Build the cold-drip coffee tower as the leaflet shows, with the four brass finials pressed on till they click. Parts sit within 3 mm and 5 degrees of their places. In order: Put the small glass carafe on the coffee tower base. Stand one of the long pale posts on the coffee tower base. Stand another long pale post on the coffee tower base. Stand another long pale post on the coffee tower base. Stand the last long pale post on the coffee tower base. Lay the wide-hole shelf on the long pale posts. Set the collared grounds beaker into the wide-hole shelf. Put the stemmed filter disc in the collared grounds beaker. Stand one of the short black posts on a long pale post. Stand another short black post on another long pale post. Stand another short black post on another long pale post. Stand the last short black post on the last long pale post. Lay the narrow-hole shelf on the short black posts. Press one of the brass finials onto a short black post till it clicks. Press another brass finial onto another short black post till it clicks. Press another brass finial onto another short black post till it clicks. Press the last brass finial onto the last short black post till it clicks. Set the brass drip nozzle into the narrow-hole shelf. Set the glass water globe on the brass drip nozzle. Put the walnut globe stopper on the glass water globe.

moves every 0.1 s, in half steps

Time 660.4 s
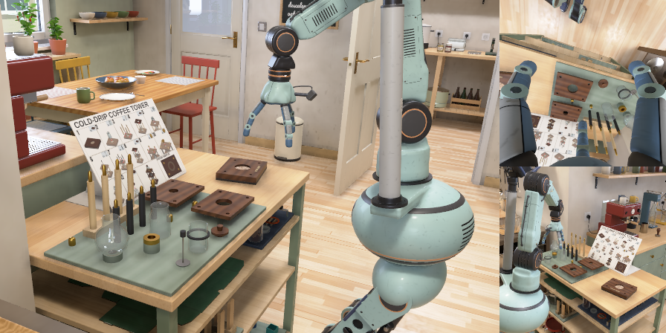C520 R523595585500600500439499420142t500418647i571541647m429541647e598491602

hold
R498494501
R498478501e499478498
R499466503501500502500e498462496
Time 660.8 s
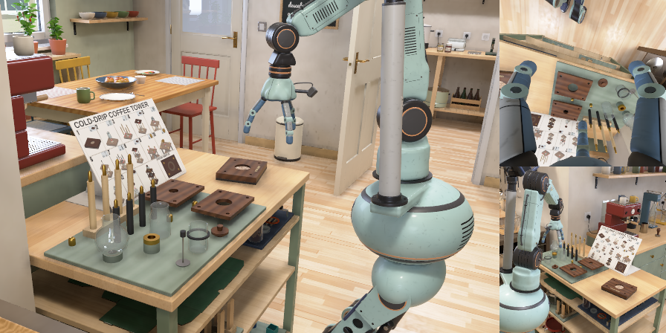C520 R523591584499600500439499420142t500418647i571541647m429541647e598490602

R497470503e496458495
R500488500499500498500e494476496
R503498497
R505502496
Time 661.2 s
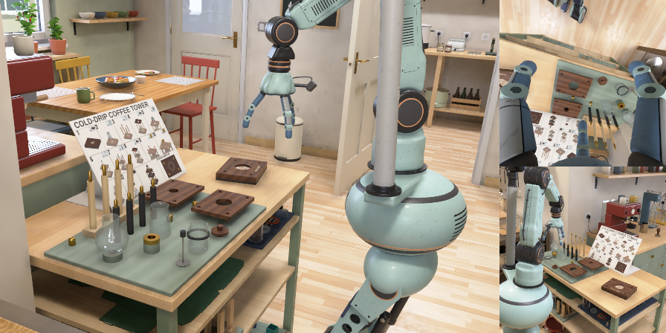C520 R523589585500600500439500420142t500418647i571541647m429541647e597483601

hold
hold
hold
B501501503
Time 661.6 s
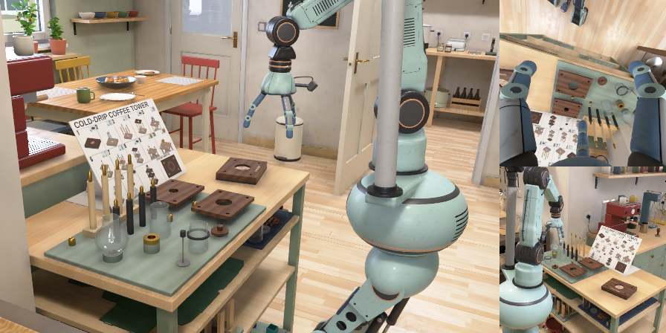C520 R523589585500600500439499420142t500418647i571541647m429541647e598484601

B503505512
B506511525
B509516538
B512521549
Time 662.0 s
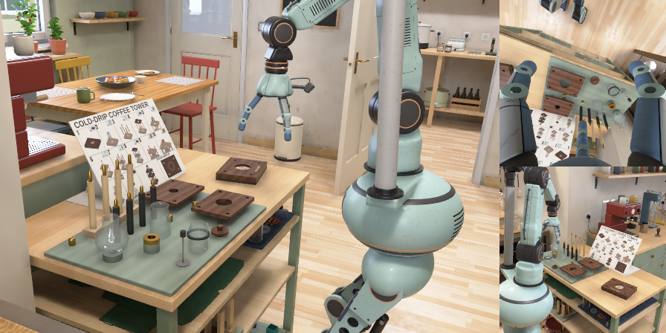C520 R519589575499600500447499415142t500418647i571541647m429541647e593484599

B514525559
B515529567
B515531572
B516533575
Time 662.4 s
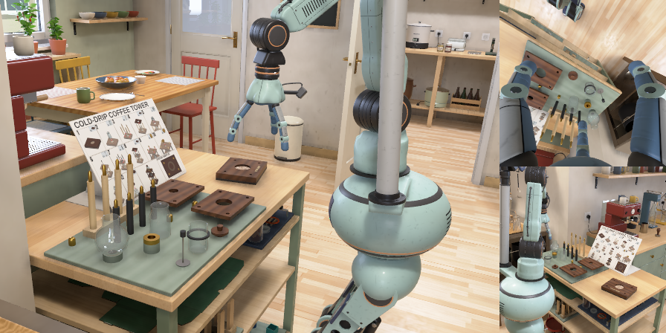C520 R513589551500600500465500406142t500418647i571541647m429541647e582484590

B517533575
B516532573
B515529568
B514526563
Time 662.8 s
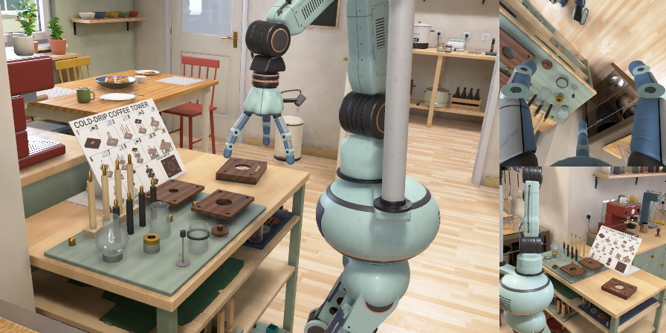C520 R512589524500600500486500401142t500418647i571541647m429541647e571484576

B512522552
B509518542
B507513531
B504507518
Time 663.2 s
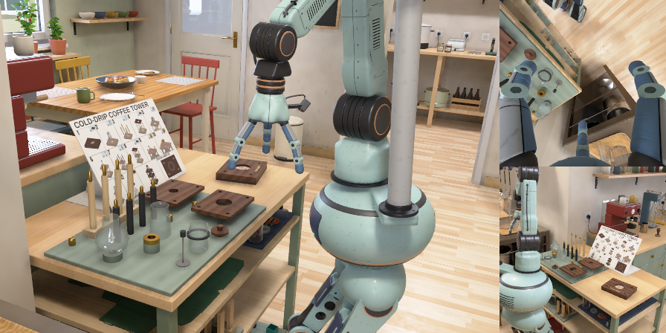C520 R514589509500600500498500400142t500418647i571541647m429541647e566484568

hold
hold
hold
hold
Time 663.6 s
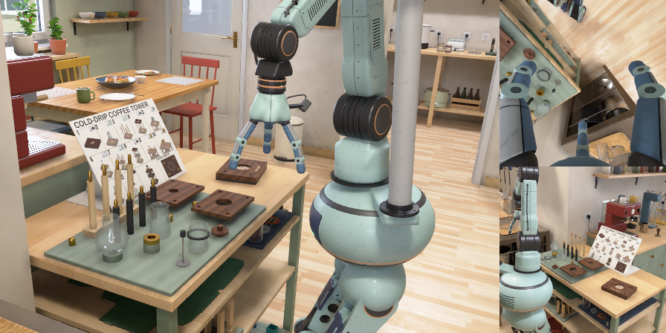C520 R515589510500600499498499400142t500418647i571541647m429541647e566484567

hold
E495499
E476496
E445492
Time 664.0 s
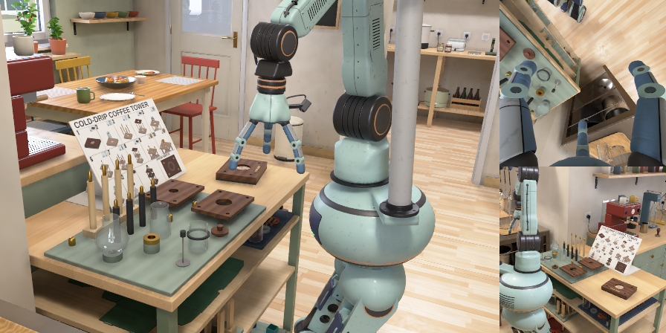C520 R515589510500600499498499400142t500418647i571541647m429541647e565484567

E411487
E383483
E369481
E370481
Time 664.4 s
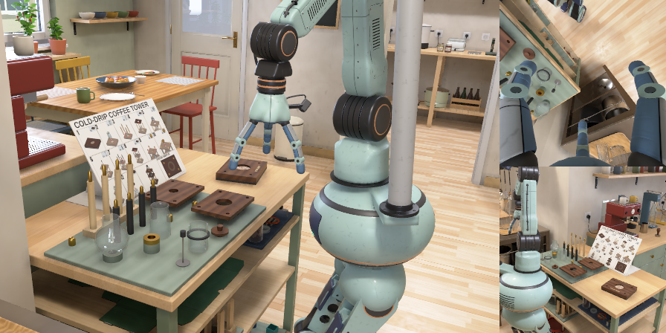C520 R515589510500600499498499400142t500418647i571541647m429541647e565484567

E387484
E416488
E451493
hold
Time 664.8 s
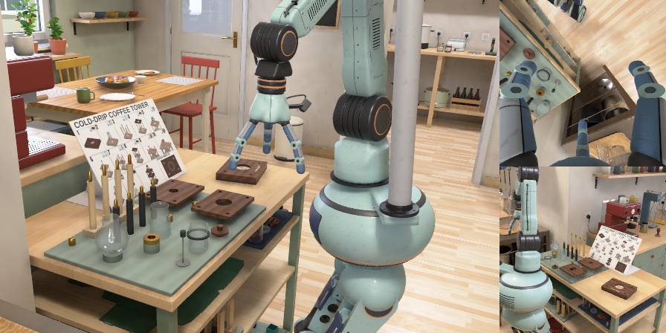C520 R515589510500600499498499400142t500418647i571541647m429541647e565484567

hold
hold
hold
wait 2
R492490506500504500500t500508500i493496500m507496500
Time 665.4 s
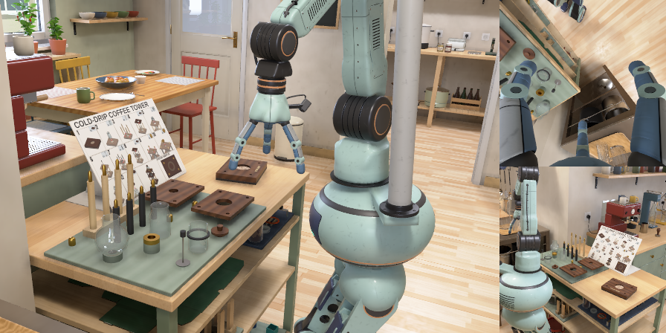C520 R515589510500600499498499400142t500418647i571541647m429541647e565484567

R479482515500508500500t500512500i490494500m510494500
R454490532500516500500t500511500i490495500m510495500
R434508549502524499500t500508499i491495499m509495499
R420520557502530499500t500506500i491495500m509495500
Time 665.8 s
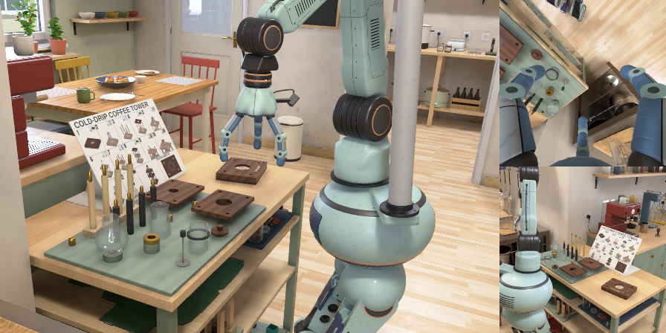C520 R505587516500600499486499401120t500432647i559534647m442534647e564484567

R419528559501530502500t500505500i491494500m509494500
R419538559501530502500t500506500i490494500m510494500
R422544556501530502500t500507500i490494500m510494500
R424552555501528502500t500508500i490494500m510494500
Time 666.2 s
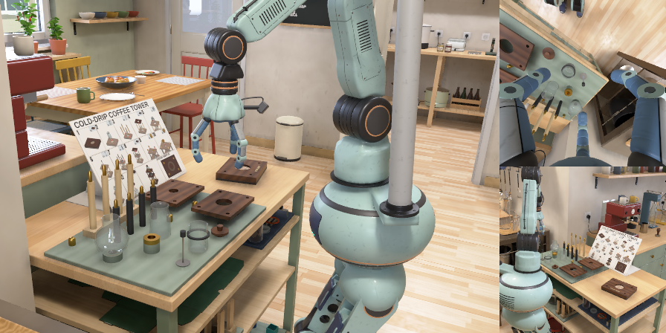C520 R488595529501600499464500407096t500439647i547527647m453527647e553487564

R425556554501528502500t500508500i496498500m504498500
R428560551501528502500t500508500i496498500m504498500
R428562551501526502500t500508500i497498500m503498500
R428564551501526502500t500504500i499500500m501500500
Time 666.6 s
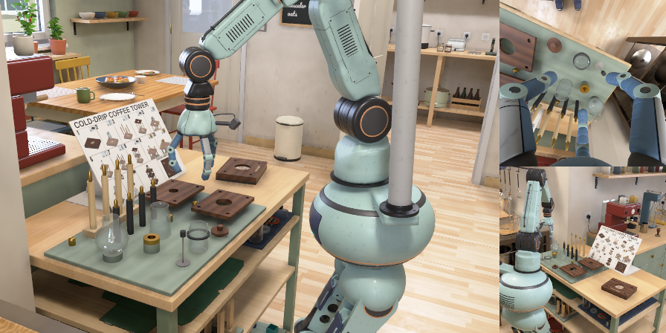C520 R472608540501600499446500416080t500450647i541524647m459524647e538493562

R430564550501526502500t500505499i488493498m512493498
R430566550501526502500t500504500i499499500m501499500
R431564549501526502500t500509499i491495498m509495498
R437558546500524503500t500501500i504502500m496502500
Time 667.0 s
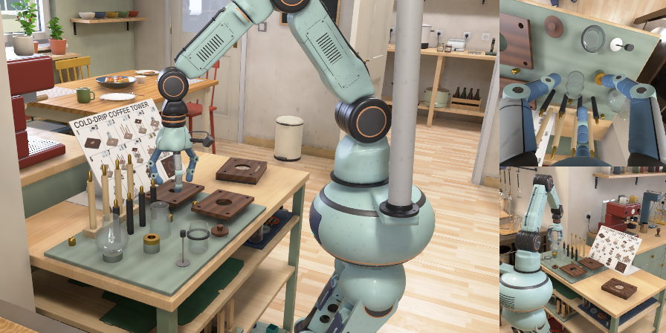C520 R456621551501600500431501428067t500456646i535520646m465520646e521503564

R443554541500522503500
R456546531501516502500m495503501
R470540520501510502500i503502501
R485532510501506502500
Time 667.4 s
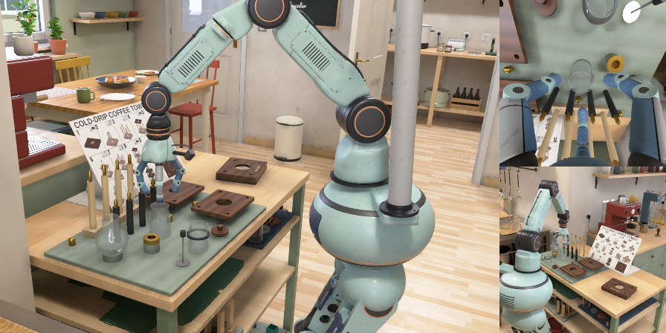C520 R446632558501600500422500437073t500455646i538522646m462522646e511511566

R497522503
hold
R500504500
R500502500
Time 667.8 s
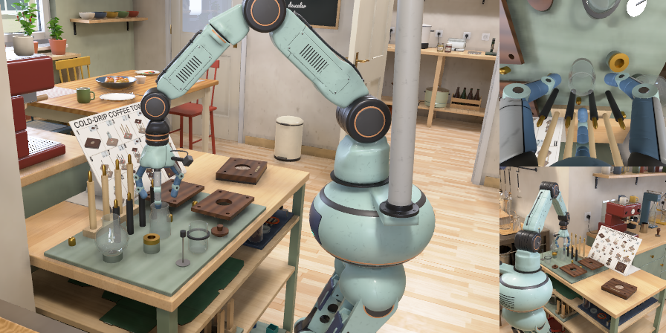C520 R446634559501600500422500438074t500455646i539523647m462522647e510513566

hold
hold
R503514500
R506528501
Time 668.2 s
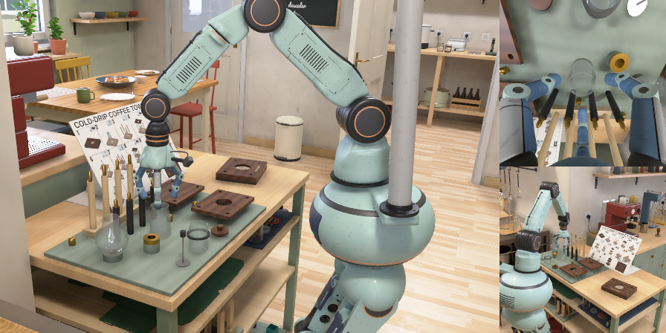C520 R446636559500600500422500438074t500455646i539523647m462522647e509513566

R504540499
R500546500
R500542500
R500536500
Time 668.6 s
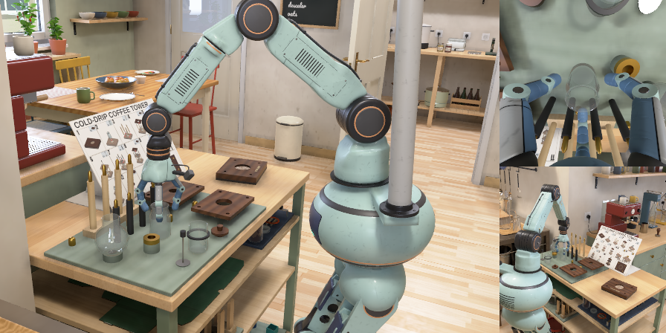C520 R447645559501600500422500438074t500455646i539523647m462522647e505518566

R500524500
R500516500
hold
hold
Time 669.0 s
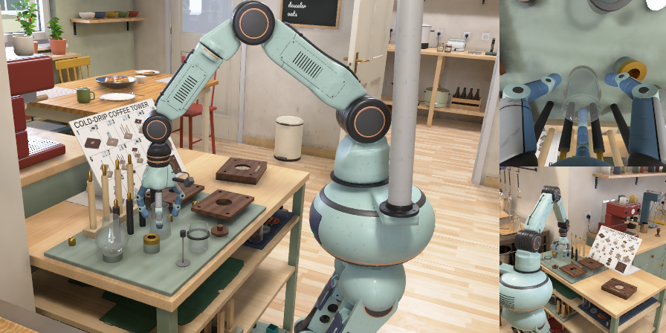C520 R447649559500600500422500438074t500455646i539523647m462522647e504520565

R500500500
hold
Rt500505500i496497500m504498500
hold
Rt500505500i495497500m504498500
Rt500505500i495498500m504497500
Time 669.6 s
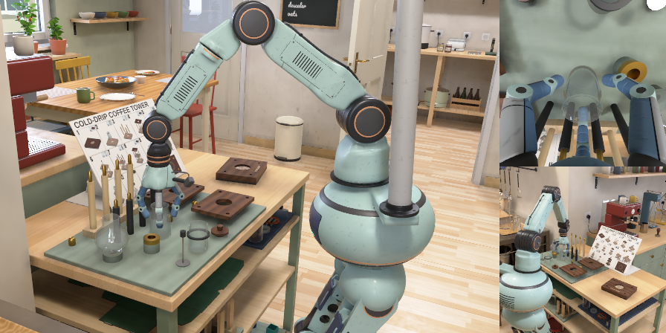C520 R447649559500600500422500438065t500460646i536520647m465520647e504520565

Rt500504500i495498500m504497500
Rt500504500i495497500m504497500
Rt500504500i495497500m505498500
Rt500504500i495497500m505498500
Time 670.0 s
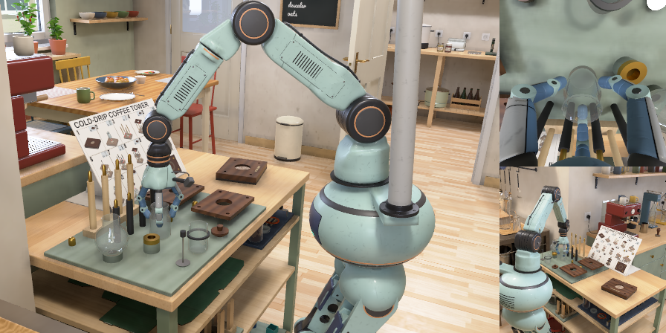C520 R447649559500600500422500438055t500464646i530517647m469518647e504520565

Rt500499500i495497500m501500500
Rt500505498i492495497m508495497
Rt500517495i479488491m521488491
Rt500527490i468482482m533481483
R500496500t500529488i467481480m534480481
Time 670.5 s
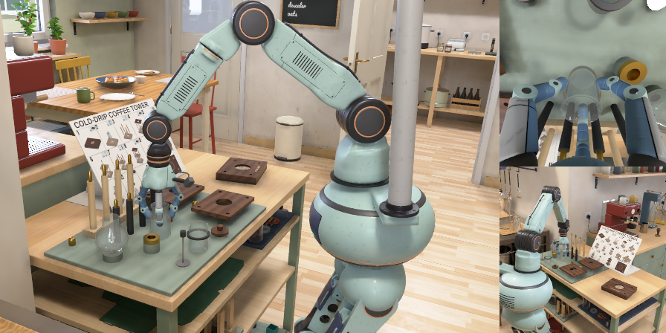C520 R447649559500600500422500438049t500467646i527515646m471517646e504520565

R500478500
R501456502
R504432507501502502500
R508418522500504500500
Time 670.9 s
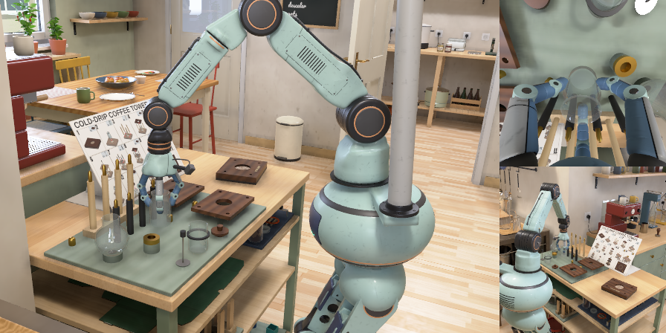C520 R447638560500600500421500439049t500467646i527515646m471517646e508515566

R522434552500512500500
R534466583500520500500
R539486598500522500500
R540496599500522500500
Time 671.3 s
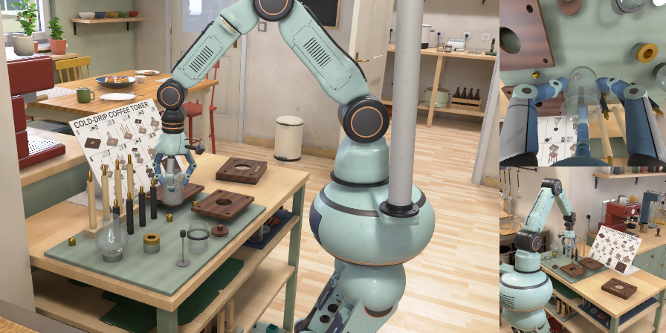C520 R454631578499600500413499450049t500467646i527515646m471517646e516507574

R541502601500522500500
R540504599502522499500
R540504599502524499500
R540504599502524499500
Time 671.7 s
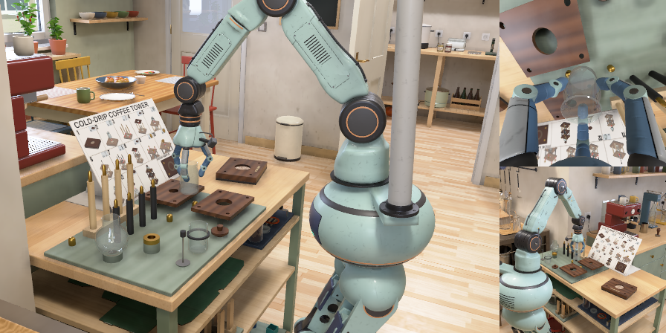C520 R463632600499600500406499466049t500467646i527515646m471517646e520504584

R540504599502522499500i467482481m533478481
R540504599502522499500
R540504599500522500500
R541504601500522500500
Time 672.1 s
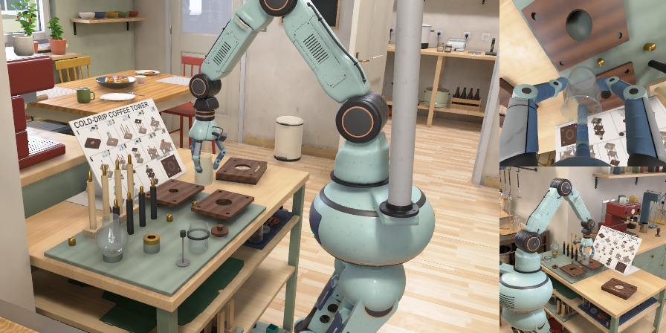C520 R472633622499600499402499483049t500467646i526516646m471517646e523504594

R540504599502522499500
R539506598502522499500
R540506599502522499500
R540504599503522500500
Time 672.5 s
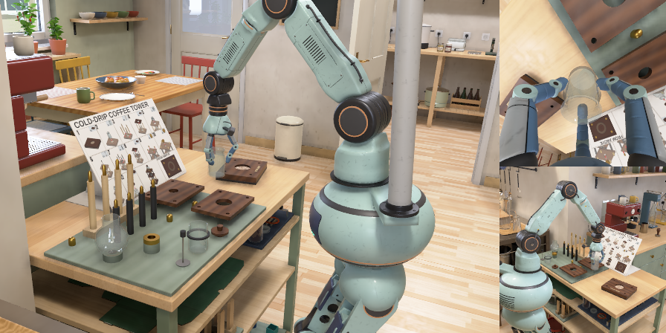C520 R480634644500600499400500499049t500467646i526516646m471517646e526507605

R540504599503522500500
R540504599502524499500
R541504601502524499500
R540504602500522500500
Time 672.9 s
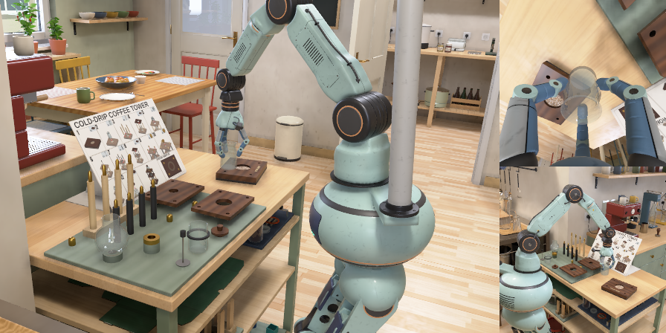C520 R489635666500600500401500517049t500467646i526516646m471517646e529511617

R539506598500522500500
R539506598503522500500
R537504589503520500500
R531504578502518499500
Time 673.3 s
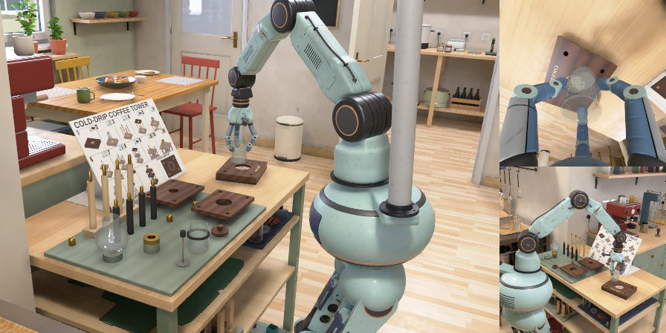C520 R497636686500600499405500532049t500467646i526516646m471517646e533517628

R523512559502514499500
R516520539502508499500
R509522521
R502518506501502502500
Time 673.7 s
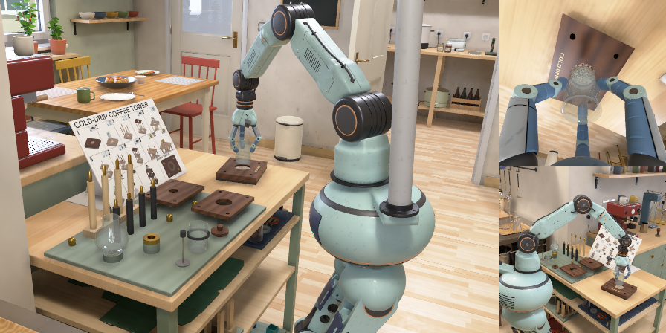C520 R500640694500600500407500537049t500467646i526516646m471516646e534523634

R500510500i469481482m533478481
R499504498
hold
R500500500
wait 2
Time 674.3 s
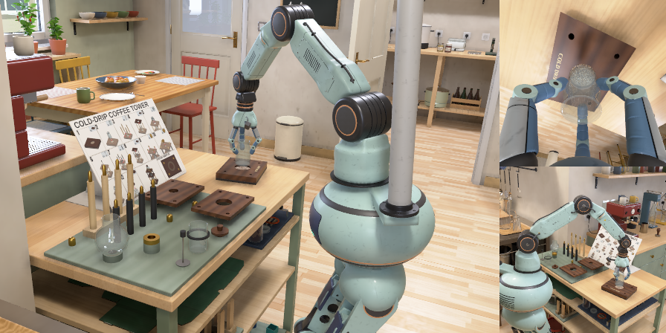C520 R500641694500600500407500538049t500467646i526516646m471516646e534523635

hold
R500508503
R498516504
R498518504
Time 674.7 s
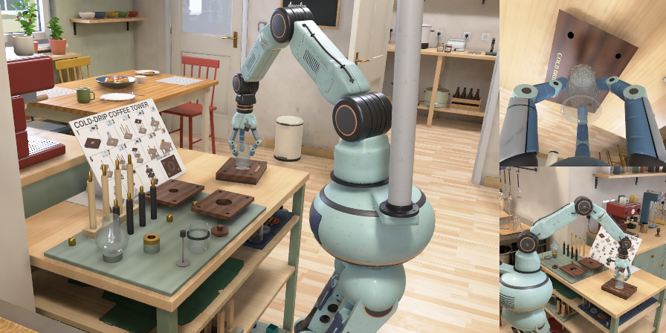C520 R500644694500600500407500538049t500467646i526516646m471516646e533525636

R500516503
R500514500
R500510500
R500506500
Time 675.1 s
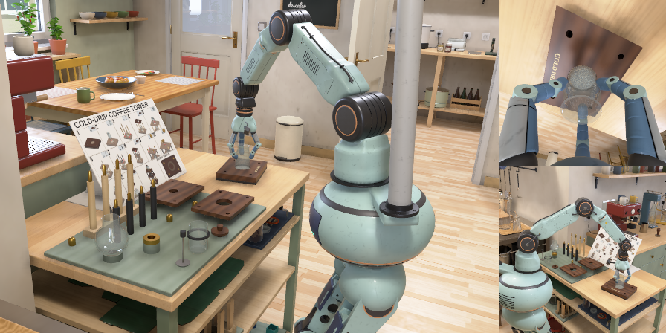C520 R500646695500600500407500538049t500467646i526516646m471516646e533527637

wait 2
Rt500514495i483490493m518488493
Rt500499500i499500500m501500500
Rt500498500i502501500m498501500
Rt500496500i503502500m497502500
Rt500490500i511506500m492504500
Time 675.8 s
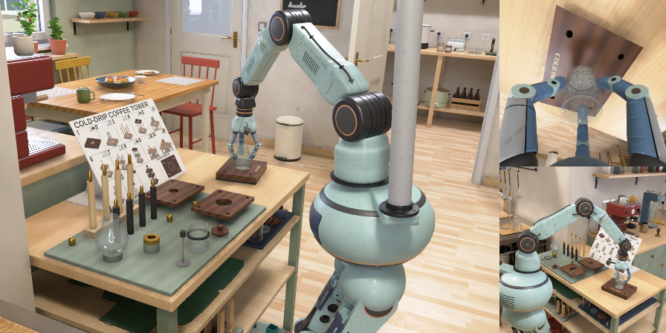C520 R500647695500600500407500538057t500463646i530518646m468519646e533527637

Rt500489500i512506500m491505500
Rt500494500i508504500m494503500
hold
R500490500
